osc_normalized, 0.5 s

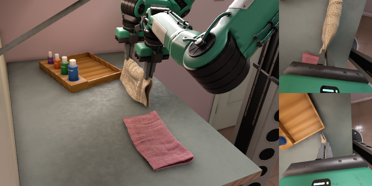R 430 -207 126, 2 -10 -99, -96 -30 1, 5. L 377 -17 128, 5 -13 -99, -95 -30 -1, 6. Base. Camera 545 823 523, -15 -86 -48, -99 13 7

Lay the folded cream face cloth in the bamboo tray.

[0.581, -0.152, 0.215, -0.300, -0.049, 0.088, 1.00, 0.514, -0.173, 0.207, -0.348, -0.131, 0.074, 0.87, 0.000, 0.000, 0.000]
